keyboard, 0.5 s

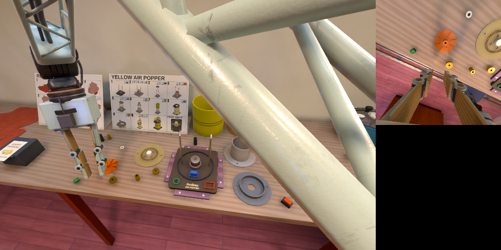R -329 455 350, 8 95 -31, 98 -1 21, 34. Base. Camera 545, -2 62 78, 100 3 0

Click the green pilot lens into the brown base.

> a56 f1 w1 i11 e27 l1
